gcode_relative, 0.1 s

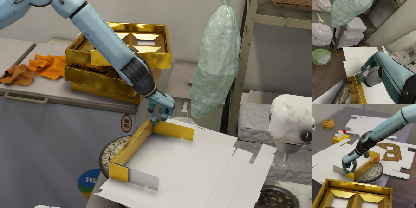R 922 128 198, 1 -2 -100, 87 49 0, 5, tips 15 29 123, 17 55 124, 6 44 70, -10 40 63, -21 40 56. Camera 1084 -1403 1136, -10 86 -49, 98 16 7

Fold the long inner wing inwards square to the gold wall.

G91 G1 X-0.4 Y0.0 Z-0.6 A0.1 B0.1 C-0.7 S6.4
M100 (thumb) 0.1 1.2 0.0
M100 (middle) 0.0 0.0 -1.6
M100 (little) 0.3 1.0 -0.8
